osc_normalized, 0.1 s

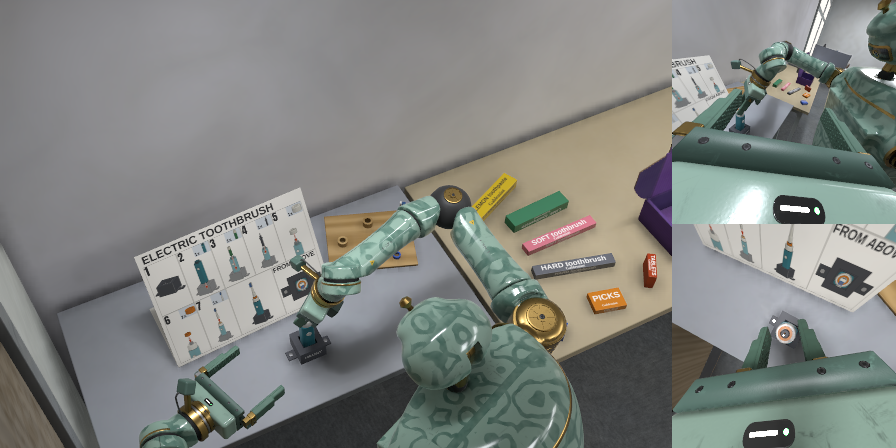R 529 -35 146, 43 12 -89, 30 -95 2, 38. L 409 203 343, -3 -100 -7, -100 3 2, 110. Base. Camera -254 666 1729, 44 -46 -77, -74 -67 -2

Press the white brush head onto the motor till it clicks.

[0.004, -0.028, 0.060, 0.000, 0.001, 0.008, 0.30, 0.000, 0.000, 0.000, 0.000, 0.000, 0.000, -1.00, 0.000, 0.000, 0.000]
